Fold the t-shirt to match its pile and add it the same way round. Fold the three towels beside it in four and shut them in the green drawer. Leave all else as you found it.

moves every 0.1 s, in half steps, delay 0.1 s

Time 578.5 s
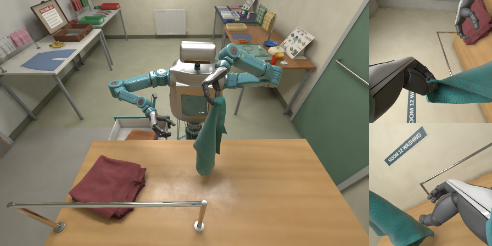C546 R481659390592526471470499405049t515515624i522579625m504579625e390656475 L530610383519566427590517539000t516460623i521446625m504447624e607613437

R498502498500504498500 L499502486491480491500
R498502500500504498500 L499502488491480491500
R498502500500506500500 L497500488493482491500
R500502498500506500500 L499500486493482491500
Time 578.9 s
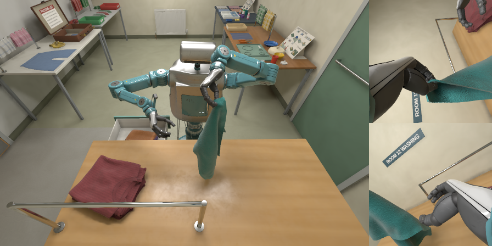C546 R480660390591526468467500406049t515515624i522579625m504579625e390657475 L530610381534559427585514551000t516460623i521446625m504447624e601610437

R500502498500504500500 L499502486491480493500
R500502500500504500500 L497502486493480491500
R500502500500506500500 L497500486495482490500
R500502498500506500500 L499500486495482490500
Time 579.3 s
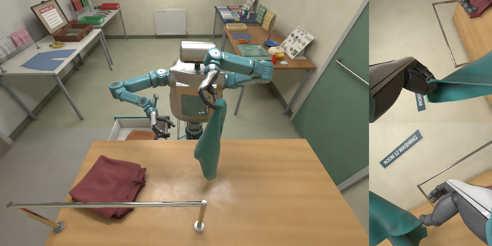C546 R480660390590526465464500407049t515515624i522579625m504579625e390658474 L530610378548553430577512562000t516460623i521446625m504447624e595607437

R502502498500504500500 L499502486497480490500e464486506
R502502500500504500500 L497502486497480488500
R500502500500506500500 L497502488497482488500
R500502498500506500500 L499502486499482488500
